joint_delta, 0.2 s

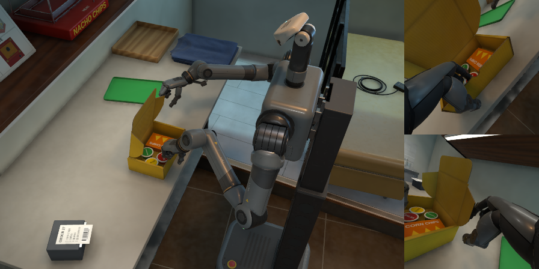R joints 14 46 -22 112 72 -36 -8, 590 -124 1021, 21 51 -83, 71 50 49, 24, tips 16 19 123, 26 74 125, 6 44 75, -13 40 67. L joints -3 23 -35 127 -1 -76 28, 458 105 935, 2 0 -100, -97 25 -2, 24, tips 17 -18 124, 26 -74 125, 6 -43 74, -13 -41 67. Torso joints 753. Base. Camera -14 1153 2205, 23 -68 -70, -94 -34 2

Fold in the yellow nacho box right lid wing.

R436446488567290513645499t500500500i499499500m500500501r500500500 L500499501487510503499501t500500500i500500500m500498507r500500500 B500500500
